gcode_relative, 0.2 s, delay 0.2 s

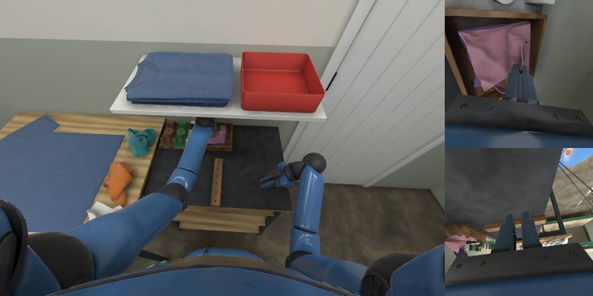R 430 -157 89, 0 60 -80, -100 0 0, 15. L 730 82 87, 58 -8 -81, 80 -11 59, 3. Head 3 54. Camera 103 4 794, 58 3 -81, 5 -100 0

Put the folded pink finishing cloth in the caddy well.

T2 G91 G1 X-4.2 Y-1.3 Z-3.0 A0.0 B0.9 C-0.2 S0.0
